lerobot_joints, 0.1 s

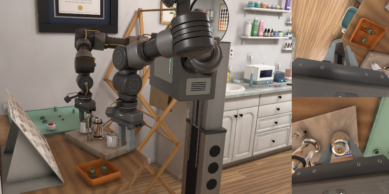R joints 98 14 -117 106 -64 1 -25, 475 -118 74, 0 0 -100, 43 -90 0, 47. L joints 119 53 -128 129 -69 5 6, 409 359 161, 0 0 -100, 43 -90 0, 28. Torso joints 780. Base. Camera 663 1221 550, -34 -91 -24, -94 34 3
{"right_j1.pos": 97.8, "right_j2.pos": 14.3, "right_j3.pos": -116.8, "right_j4.pos": 106.0, "right_j5.pos": -64.2, "right_j6.pos": 0.7, "right_j7.pos": -25.4, "right_grip.pos": 43, "left_j1.pos": 118.9, "left_j2.pos": 53.2, "left_j3.pos": -127.7, "left_j4.pos": 128.5, "left_j5.pos": -68.8, "left_j6.pos": 4.9, "left_j7.pos": 6.0, "left_grip.pos": 25, "t1.pos": 779.6, "forward.pos": 0.0, "left.pos": 0.0, "turn_left.pos": 0.0}

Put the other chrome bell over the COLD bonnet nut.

{"right_j1.pos": 97.2, "right_j2.pos": 14.1, "right_j3.pos": -116.9, "right_j4.pos": 105.5, "right_j5.pos": -64.0, "right_j6.pos": 0.3, "right_j7.pos": -25.7, "right_grip.pos": 34, "left_j1.pos": 118.9, "left_j2.pos": 53.2, "left_j3.pos": -127.7, "left_j4.pos": 128.5, "left_j5.pos": -68.8, "left_j6.pos": 4.8, "left_j7.pos": 5.9, "left_grip.pos": 26, "t1.pos": 779.6, "forward.pos": 0.0, "left.pos": 0.0, "turn_left.pos": 0.0}
